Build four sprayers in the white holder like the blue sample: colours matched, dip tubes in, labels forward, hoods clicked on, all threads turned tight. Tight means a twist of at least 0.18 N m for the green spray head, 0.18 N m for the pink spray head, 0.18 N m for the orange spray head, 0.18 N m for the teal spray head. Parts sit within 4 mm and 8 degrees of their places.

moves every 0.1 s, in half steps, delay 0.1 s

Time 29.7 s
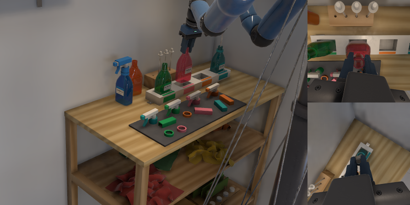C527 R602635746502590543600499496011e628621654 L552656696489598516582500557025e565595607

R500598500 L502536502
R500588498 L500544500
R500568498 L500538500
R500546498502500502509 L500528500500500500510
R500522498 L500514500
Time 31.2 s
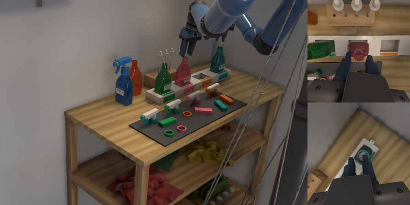C527 R591650740493591542599500516020e628624647 L552657690489598516582500557034e565603601

R383492430496448500500 L477518382494500496500
R381500428496448498500 L478534374492500495500
R383504430498446500500 L478538376494500498500
R385506431498446500500 L478542376494500498500
R385506429498446500500 L480542376492500495500
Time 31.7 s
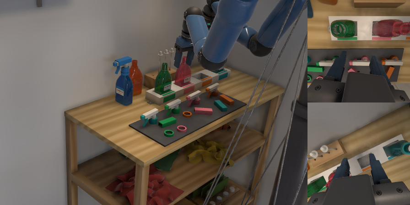C527 R562650722477592533581500558050e620624643 L546664661492599512582500557055e564624574

R385508429496446500500 L480544376492500495500
R386510427496448498500 L478544376494500498500
R386510427498448498500 L478546376494500498500
R388510427498446500500 L478544378492500495500
R387510429498446500500 L478544380492500495500
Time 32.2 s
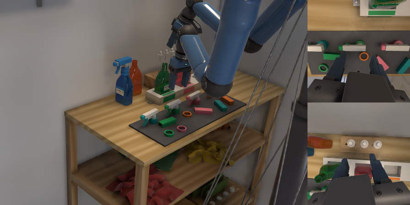C527 R531653702466593516543500590050e607619642 L540676627495600507582500557055e567633545

R387510429500448498500 L479546382494500498500
R389514429500448498500 L479548382494500498500
R393516431498448498500 L481550384494500498500
R410518443500456500500 L484546404494500498500
R433518457500466500500 L488538431
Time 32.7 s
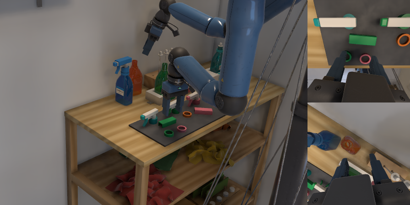C527 R498657681465594497491500600050e588605644 L534690593499600501582500557055e576633524

R466512479500482500500 L495520463
L499506488498498500500
R502500502
hold
R500498500500500500500
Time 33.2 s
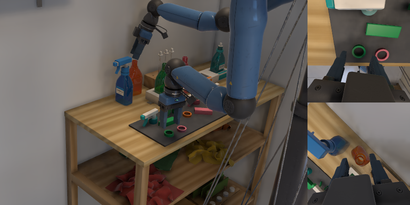C527 R494659679465594494483500599050e584601644 L533693588500600500582500558055e578633522

R500498500
R500512500 L500512500
R500534500 L500532500
R500546502 L500544500
R500544502 L500544500
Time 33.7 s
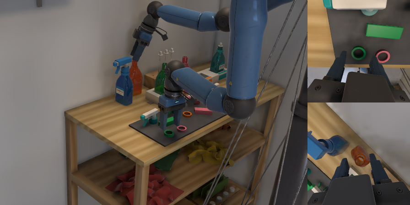C527 R493665678466594494483500598050e583600644 L533699588500600500582500558055e578633522

R502530500500500500471 L500530500500500500477
R502514500 L500512500
R500502500
hold
hold
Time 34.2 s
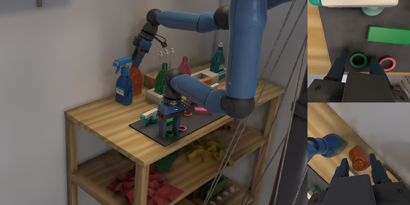C527 R494669679466594494483500598038e583599645 L533703588500600500582500558040e578633523

hold
hold
L500500500500500500495
R502482502500508500496
R508452505502526500500
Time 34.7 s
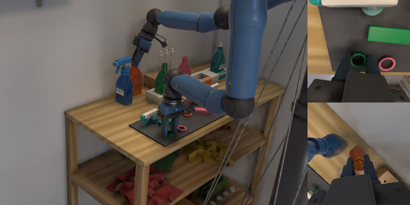C527 R494666679465594496488500599024e583600644 L533703588500600500582500558036e578633523

R519428508502544500500 L502486502
R537414511504560500500 L501462508
R551408516504568500500 L501444518
R564406523504576502500 L498432548500498500500
R576406532504584502500 L494424580
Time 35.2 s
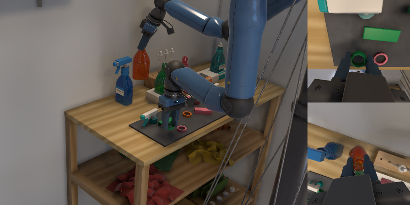C527 R507642684469593520548497588024e592611638 L533689596499600500581500559036e575633525

R585410541504586502500 L494428600498498498500
R590416549504586504500 L493434610500496498500
R594426560502588504500 L493440612500496500500
R599440568502588504500 L495442610500496500500
R602466574502586504500 L495444610
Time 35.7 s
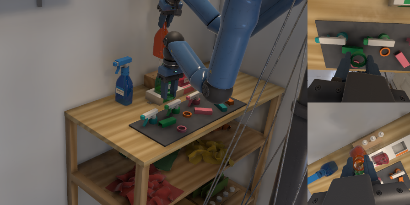C527 R529623697488591539594499533024e595613640 L531674623500600499579500561036e563631551

R606496577502586504500 L493446612502498500500
R602528574500586506500 L493448614502498500500
R597556568498586506500 L495452616500496500500
R592574558498586504500 L495458616500496500500
R591582545498586504500 L493464616
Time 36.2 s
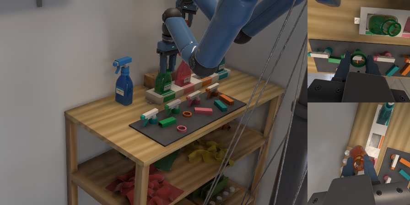C527 R557633716516592536588503453024e602614648 L530660654500600499577501563036e555618581

R590586531496586504500 L494480598502498500500
R587586519494582504500 L496494574
R569574510492570501500 L497502538
R550558504494552500500 L499500510
R526530500498528500500
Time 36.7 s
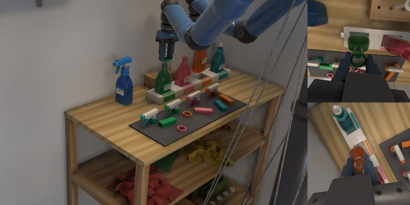C527 R577654722533594513538500407024e609614654 L529658671500600500577500564036e552606595

hold
R498498498500502500500
hold
R500498500
hold
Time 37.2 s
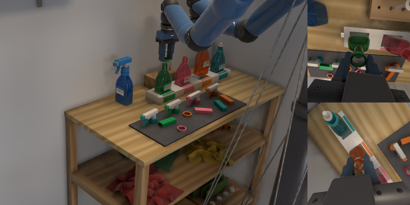C527 R578656721533594512534500406024e609614654 L528658671500600500577500564036e552607595

L500500500
R500506500 L500506500
R502516500 L498518500
R502530498 L498530500
R500542498 L498536502
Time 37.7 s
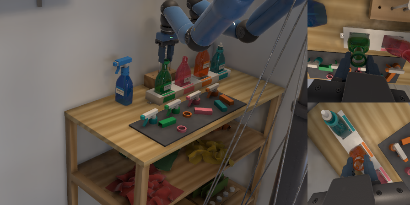C527 R578661721533594511534500406024e610614654 L528663671500600500577500564036e552607595

R500542500 L500536500
R500534500 L500530500
R500524498500498500510 L500520498500500500510
hold
hold
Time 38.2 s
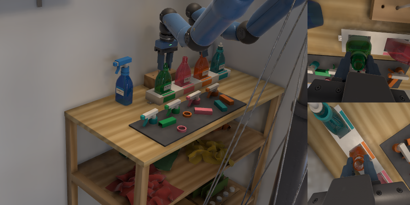C527 R578667721533593512534500406024e610615653 L528668671500600500577500564043e552607595

L500500500
R500500502
hold
R500482500 L500482500500498500500
R500452500 L500452498
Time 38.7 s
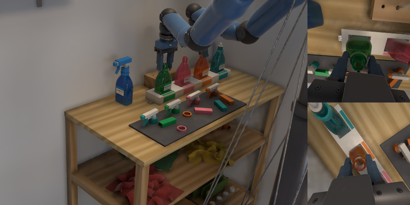C527 R578665721533594512534499406034e610615653 L528666671500600500576500564046e552607595

R495444484502498502500 L492442477502496500500
R489464459502496504500 L477456442500490500500
R478494426500492506506 L463482409500484500500
R466518399499490508500 L453506388500480500500
R459530384497488508500 L448522377498480500500
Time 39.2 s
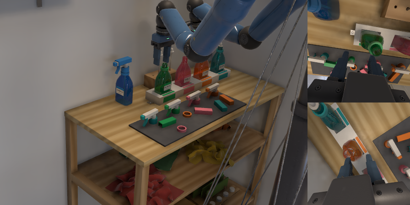C527 R573660707528595514539502408034e613621643 L521659654500600501569500572046e551617581

R455532382497486508500 L446528375498480500500
R451530384497486508500 L447532379500480500500
R449526386495488508500 L449536380500480500500
R445522387495488508500 L449536380498480500500
R439520389495488508500 L449536382498480500500
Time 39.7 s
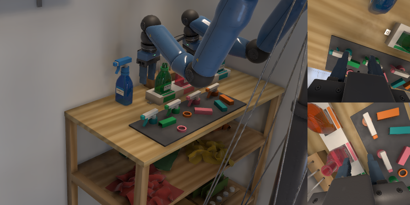C527 R560668675519597515551503414040e616627627 L506668620500600501554499584046e552628558

R435520388493488507500 L449536382498480500500
R433520390493486507500 L449536382500480502500
R431518390493486507500 L447536381500480502500
R428518392492488505500 L449536382498480500500
R428520392492488505500 L449536382498480500500
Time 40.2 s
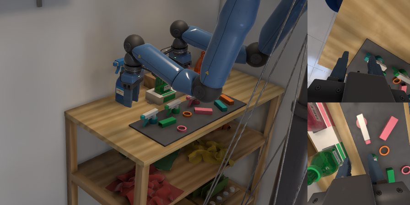C527 R541673645512599511561502421040e611627619 L492677588500600501537499593046e557632543

R428520392493486507500 L447538381498480502500
R428522394493486507500 L452534394498482502500
R428524394492488505500 L463528413500486500500
R433526404492488505500 L473518440500490500500
R446526423494490505500
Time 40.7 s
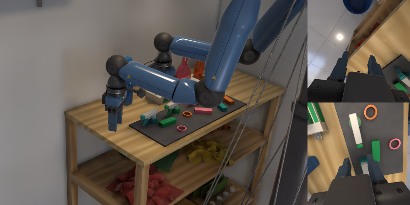C527 R521681614505600506571500429040e599621611 L481686561501600501522499598046e557632537

R466520451496494504500 L496500496
R485508481 L500498502498500502500
R496500498498500502500
hold
hold
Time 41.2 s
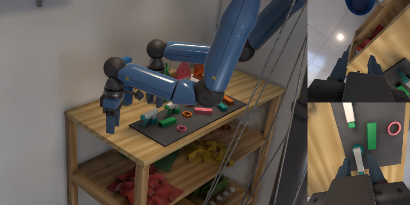C527 R518682609504600504572500430040e595619609 L481686562500600500522500598046e557632537

hold
hold
hold
hold
R498522502
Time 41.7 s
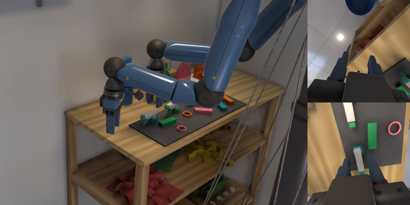C527 R518683609504600504572500430040e595619609 L481686562500600500522500598046e557632537

R496544504
R498546502
R498536500500500502469
R500520500
R502506500
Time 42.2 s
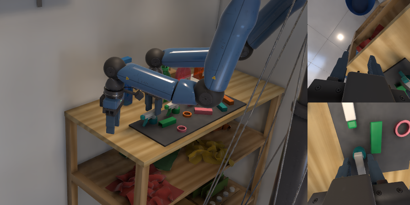C527 R517692610503600504572500430040e593617609 L481686562500600500522500598046e557632537

hold
hold
hold
hold
hold
R500494500
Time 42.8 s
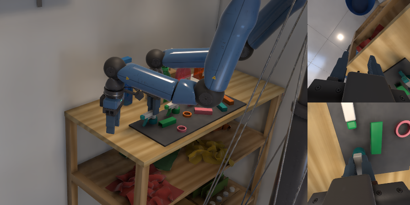C527 R517692610503600504572500430017e594618609 L481686562500600500522500598046e557632537

R502468504500496500500
R507440513500488500500
R525426540498476500500
R543426570498464500500
R561442589498460500500
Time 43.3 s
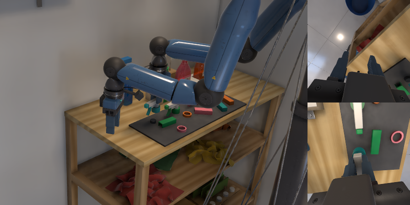C527 R524676621501600504585501447017e601622613 L481686562500600500522500598046e557632537

R572460598498458500500
R580474599498458500500
R585484595500458500500
R587492591500458500500
R589496591498458498500
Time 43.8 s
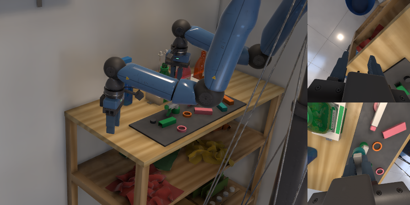C527 R544670644499600502598501480017e618629619 L481686562500600500522500598046e557632537

R591500592498458498500
R591502588498458500500
R578502575498464500500
R560502557500474498500
R534502531500486498500
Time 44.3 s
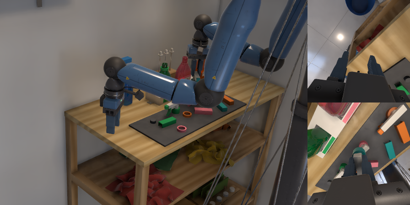C527 R565670665499600500599501514017e630632621 L481686562500600500522500598046e557632537

L500500498
hold
hold
R500498500
R500488500e500490500 L500488500e500490500
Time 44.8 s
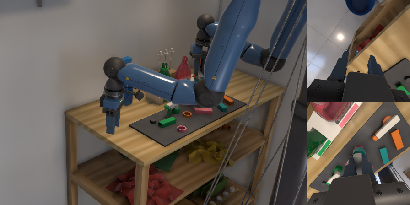C527 R567670666500600500599500516017e630632622 L481685561500600500522500598046e557632537

R500472500e500472500 L500472500e500472500
R500458500e500460500 L500460500e500460500
R500456500e500458500 L500456500e500458500
R500462500e500460500 L502460500e500460500
R500474500e500470498 L500474500e500470500
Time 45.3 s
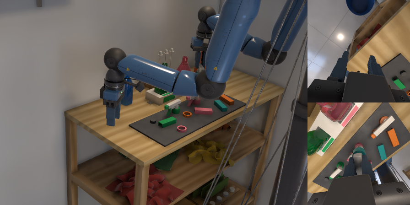C527 R567660666500600500599500516017e630622622 L481676562500600500522500598046e557623537

hold
hold
hold
hold
B500499500
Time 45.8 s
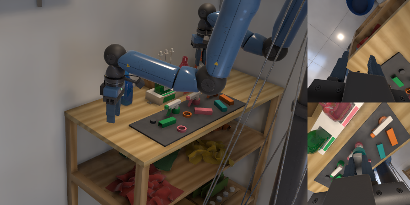C527 R567659666500600500599500516017e630621622 L481675562500600500522500598046e557621537

B500494500
L502498500 B500484500
R504500502 B500471499
B499459499
B499452499
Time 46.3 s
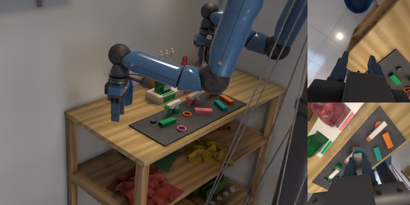C527 R574659674500600500599500516017e638621630 L488675569500600501522499597046e565621546

B499450500
B499452500
B499459500
B499469500
B499481500
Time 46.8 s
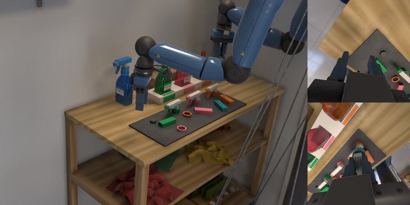C527 R594659693499600499599501516017e655621647 L508674589499600500522501597046e582621563

hold
hold
hold
hold
hold
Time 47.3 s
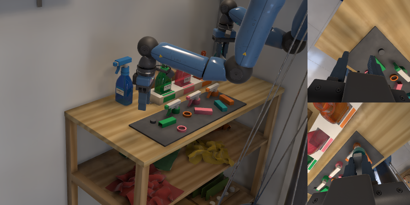C527 R593659692500600500599500516017e656621648 L507675588500600500522500597046e583621564

hold
L533508511500504500510 B500500500
L565524517500510500500
L591536521500514500500
L606542527500516500500
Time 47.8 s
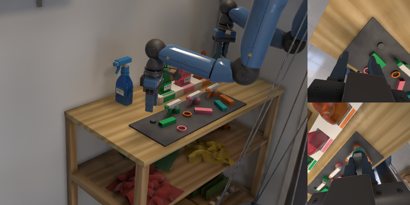C527 R593659693500600500599500516017e656621648 L519679592500600500529500596056e593622561

L612546529500516500500
L610546529500516500500
L592544525500514500500
L567538519502510500500
L535522509502506498500
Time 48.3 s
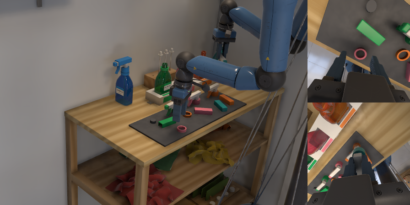C527 R594659693500600500599500516017e656621648 L547692599499600499542501591056e608621550

hold
hold
hold
L498524500
L496548498
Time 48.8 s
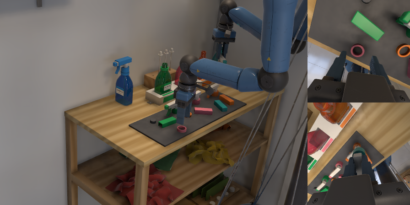C527 R593659693500600500599500516017e656621648 L547696598500600500542500591056e609621550

L496550496
L498538498500500500476
L500522498
hold
hold
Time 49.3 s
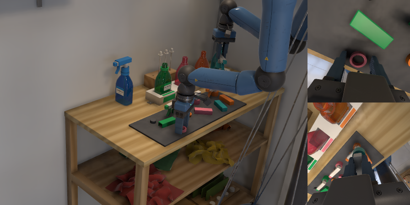C527 R593659693500600500599500516017e656621648 L546703598500600500542500591041e607622551

hold
hold
R500498504500496500500 L500494502
R504488530500480500500 L499468508
R507478563502462500500 L502442522
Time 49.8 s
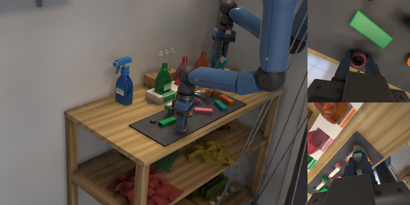C527 R594658695500600500597500522017e655620649 L546700599500600500542500591036e607622551

R512468595504444502500 L506428553
R515462616504432502500 L505426585500502500500
R516458622504428500500 L506432605
R516458622502426498500 L507442613
R520460620502426498500 L507446615
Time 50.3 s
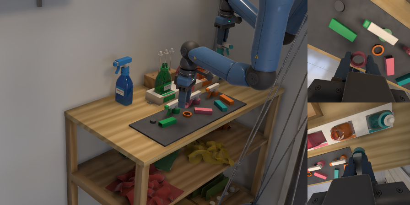C527 R598648725498600501566500575017e647614666 L548681621499600500543501590036e597623559

R523464616500428498500 L507448615
R522484596500438498500 L509450613
R518502572500452498500 L509452615
R513508537500474498500 L509452615
R505502512 L509454617502502500500
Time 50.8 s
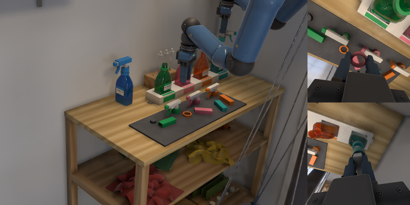C527 R603645748500600499523501597017e644605682 L550668653500600499543501590036e585619582

L507458617
L507460617
L509464617
L509472617
L506486601500502500500
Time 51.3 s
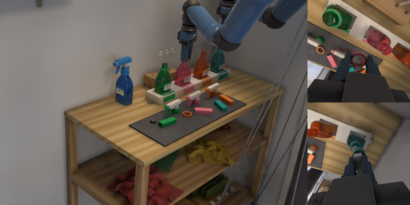C527 R603645748500600500523500597017e644605682 L552658686500600500544501590036e579604611

L506498575
L503504538502500500500
L499502510
hold
hold
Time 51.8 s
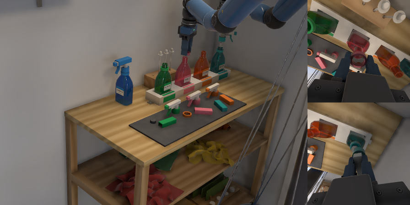C527 R603645748500600500523500597017e644605682 L553658696500600500544500590036e577596620

hold
R500500500
hold
R500500498
hold
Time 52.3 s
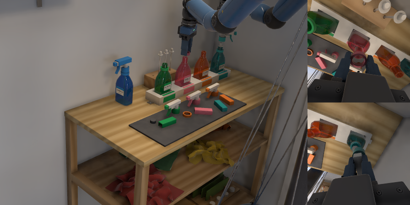C527 R603645748500600500523500597017e644605682 L553658696500600500544500590036e577596620

hold
hold
hold
L500510502
L500522502500500498500
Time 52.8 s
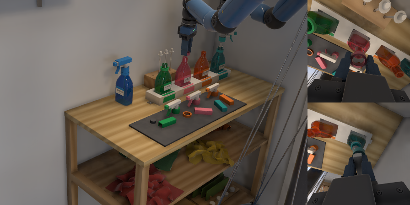C527 R603645748500600500523500597017e644605682 L553660696500600500544500590036e577596620

L500532502
L498538500
L500536498
L500526498500500500510
L500512500500500500509
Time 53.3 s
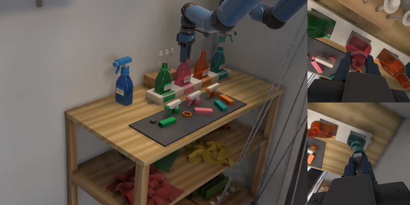C527 R603645748500600500523500597017e644605682 L553668696501600499544500590036e577594622

L500502500
hold
L500496498
L500472500
L496450502502502504500
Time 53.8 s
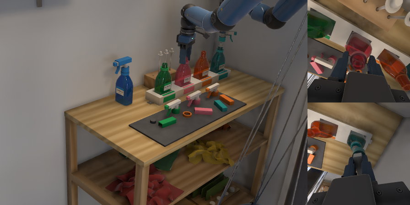C527 R603645748500600500523500597017e644605682 L553666696501600500544500590045e577595621

L471446512509510515500
L440454523516520525481
L409466539523528536500
L392478545527532540500
L402488540525528534500
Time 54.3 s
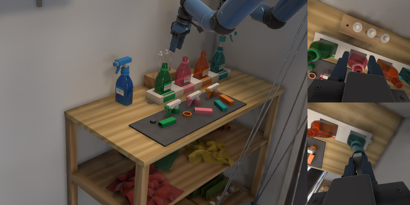C527 R603645748500600500523500597017e644605682 L532655705475594521563499577040e575597618

L427496532520520526500
L461500517511512515500
L490500505
hold
hold
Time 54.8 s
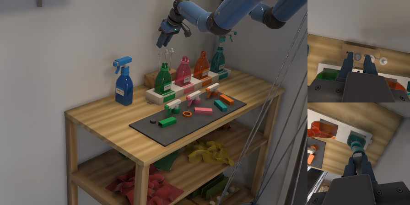C527 R603645748500600500523500597017e644605682 L524655709469590530569500572026e573597617

hold
hold
hold
hold
hold
L500500498502500500500
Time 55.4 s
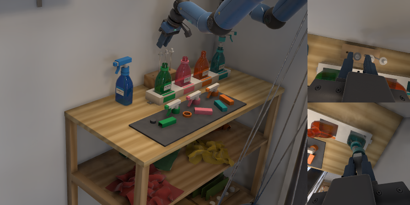C527 R603645748500600500523500597017e644605682 L524655709469590530569500572026e573597617

hold
hold
hold
L500518500
L500538500
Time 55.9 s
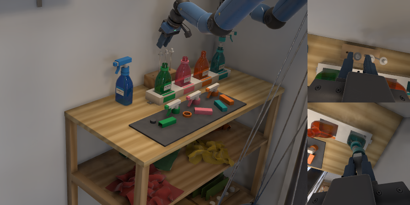C527 R603645748500600500523500597017e644605682 L524658708469590530569500572026e573598617

L500542500
L500534500500500500482
L500520498
hold
hold
